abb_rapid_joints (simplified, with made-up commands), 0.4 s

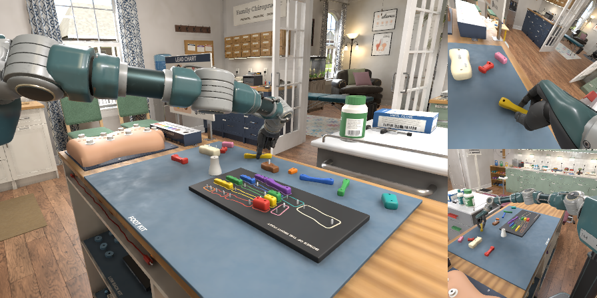R joints 55 72 -70 39 132 -51 -43, 514 -634 24, 3 26 -97, 99 -11 0, 2, tips 15 34 124, 16 59 125, 6 44 67, -10 41 59, -21 40 53. Torso joints 723. Base. Camera -478 -523 362, 95 2 -30, 1 -100 -4
MoveAbsJ [55.3,72.4,-70.3,38.7,132.1,-51.3,-43.0], v10, fine, tool0;
g_MoveTo 1.8;
Set_thumb [15.3,34.4,124.1];
Set_index [15.7,58.5,125.4];
Set_middle [6.2,43.8,66.6];
Set_ring [-9.6,41.3,58.9];
Set_little [-21.3,40.5,53.3];
Set_torso [723.2];
Set_base [0.0,0.0,0.0];

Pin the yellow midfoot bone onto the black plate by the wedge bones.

MoveAbsJ [56.7,80.2,-68.3,51.3,130.8,-58.5,-46.5], v200, fine, tool0;
g_MoveTo 0.2;
Set_thumb [15.7,41.6,122.2];
Set_index [16.8,52.0,123.3];
Set_middle [6.1,43.7,66.4];
Set_ring [-9.8,40.9,59.5];
Set_little [-20.6,40.3,53.4];
